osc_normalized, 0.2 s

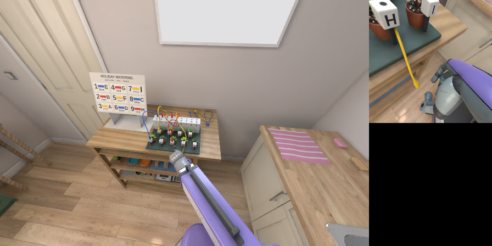R 447 351 877, 3 40 -91, 52 -79 -33, 9, tips 18 28 104, 18 68 105, 6 36 87, -8 31 78, -18 32 70. Base. Head 18 43. Camera 34 199 1686, 70 23 -68, 31 -95 0

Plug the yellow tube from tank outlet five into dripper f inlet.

[0.002, -0.001, -0.009, 0.000, 0.000, 0.000, 0.81, 0.000, 0.000, 0.000, 0.000, 0.000, 0.000, 0.000, 0.000, 0.000, 0.000, 0.000, 0.000, 0.000, 0.000, 0.000, 0.000, 0.000, 0.000, 0.000, 0.000]
